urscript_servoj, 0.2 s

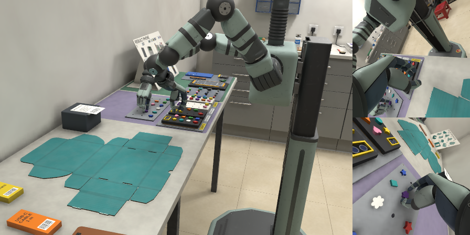R joints 101 -3 49 50 15 -45 -90, 580 76 14, 0 0 -100, 1 100 0, 15, tips 13 20 105, 12 59 106, 6 37 62, -8 34 55. L joints 150 18 -24 107 -41 -66 -115, 373 286 115, -1 0 -100, 51 86 0, 21, tips 12 -23 105, 20 -56 105, 5 -56 106, -8 -34 55. Torso joints 686. Base. Camera 48 1477 557, 25 -90 -36, -96 -28 4
servoj([1.7638, -0.0529, 0.8523, 0.8762, 0.2680, -0.7881, -1.5727]) # right
rq_move(207) # right
set_thumb([0.013, 0.020, 0.105]) # right
set_index([0.012, 0.059, 0.106]) # right
set_middle([0.006, 0.037, 0.062]) # right
set_ring([-0.008, 0.034, 0.055]) # right
servoj([2.6137, 0.3129, -0.4114, 1.8616, -0.7130, -1.1547, -2.0131]) # left
rq_move(190) # left
set_thumb([0.012, -0.023, 0.105]) # left
set_index([0.020, -0.056, 0.105]) # left
set_middle([0.005, -0.056, 0.106]) # left
set_ring([-0.008, -0.034, 0.055]) # left
set_torso([0.686])
set_base([0.000, 0.000, 0.0000])

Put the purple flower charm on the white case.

servoj([1.7629, -0.0493, 0.8519, 0.8823, 0.2667, -0.7838, -1.5740]) # right
rq_move(226) # right
set_thumb([0.013, 0.025, 0.105]) # right
set_index([0.013, 0.054, 0.106]) # right
set_middle([0.006, 0.036, 0.062]) # right
set_ring([-0.008, 0.034, 0.054]) # right
rq_move(188) # left
set_base([0.000, 0.000, 0.0001])
